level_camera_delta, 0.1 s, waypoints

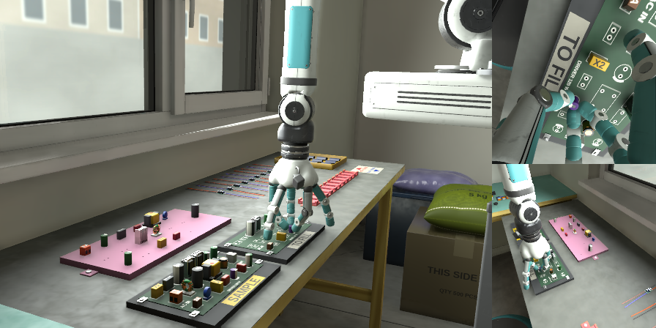R 109 329 1052, 0 100 0, -58 0 81, 10, tips 0 -13 146, 88 -29 145, 8 10 146, -8 10 147, -89 -29 145. Camera 348, 1 18 98, 100 -3 0

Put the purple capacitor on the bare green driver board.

R500499500500500500505t500497500i503499499m502503500r498503500l497499499
